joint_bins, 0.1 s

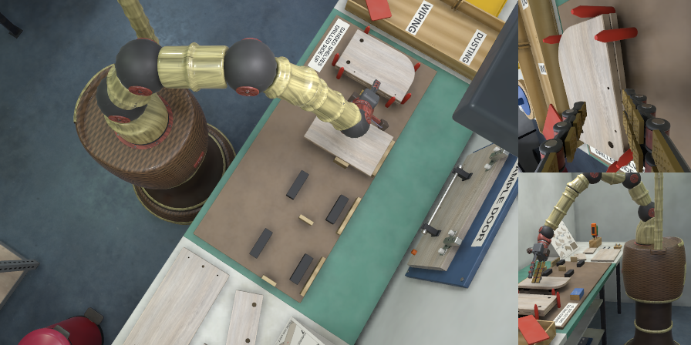R joints -25 29 42 73 -103 -41 -29, 595 464 133, 2 72 -69, -15 -68 -71, 42. Torso joints 252. Base. Camera 534 -159 1417, -9 16 -98, 87 49 0

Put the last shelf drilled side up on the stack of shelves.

133 129 125 133 131 121 147 147 128 128 128 128
